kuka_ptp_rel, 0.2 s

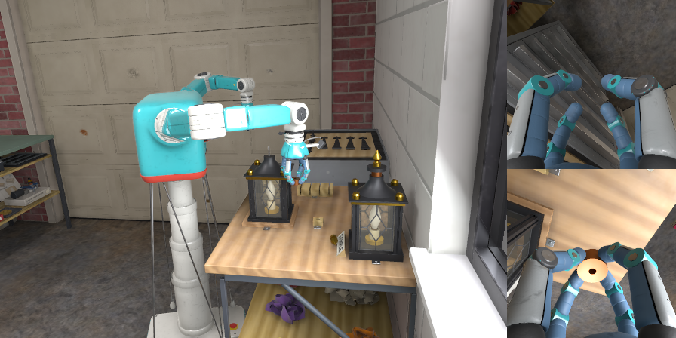R joints 68 91 -65 106 -80 86 -17, 411 -442 221, 0 1 -100, -66 -75 -1, 22, tips 0 -17 123, 18 0 124, 0 19 123, -17 0 123. L joints 66 94 -57 128 -78 88 -139, 340 369 235, 0 1 -100, -98 17 0, 33, tips 0 23 123, 23 0 123, 0 -23 123, -23 0 123. Torso joints 525. Base. Camera 170 -1642 645, 9 95 -30, 99 -11 -6

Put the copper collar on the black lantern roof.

R: PTP_REL {A1 3.00, A2 -1.87, A3 2.00, A4 5.62, A5 1.02, A6 3.04, A7 5.02}
R: GRIP(7.5)
L: GRIP(33.0)
